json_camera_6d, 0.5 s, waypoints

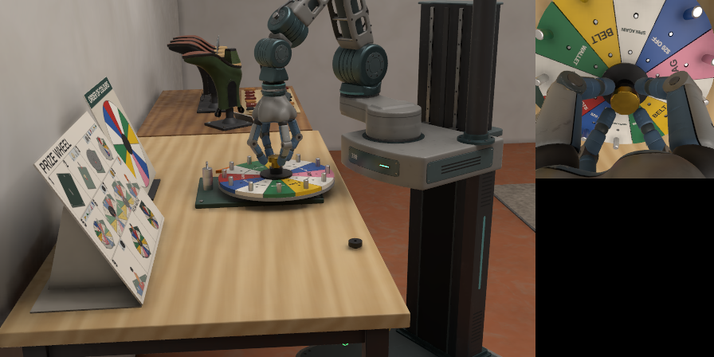R 20 -57 1699, 3 95 30, 43 26 -87, 43, tips 0 -31 157, 32 0 157, 0 31 157, -32 0 158. Base. Camera 552, -3 -95 -30
{"arm": {"position": [0.020, -0.057, 1.699], "rotation": [0.903, -0.155, 0.400, 0.428, 0.260, -0.866], "gripper": 0.043, "thumb": [0.000, -0.031, 0.157], "index": [0.032, 0.000, 0.157], "middle": [0.000, 0.031, 0.157], "ring": [-0.032, 0.000, 0.158]}, "base": [0.000, 0.000, 0.000]}

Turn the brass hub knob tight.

{"arm": {"position": [0.020, -0.057, 1.699], "rotation": [0.927, -0.139, 0.348, 0.374, 0.269, -0.888], "gripper": 0.036, "thumb": [0.000, -0.027, 0.157], "index": [0.027, 0.000, 0.157], "middle": [0.000, 0.027, 0.157], "ring": [-0.026, 0.000, 0.157]}, "base": [0.000, 0.000, 0.000]}
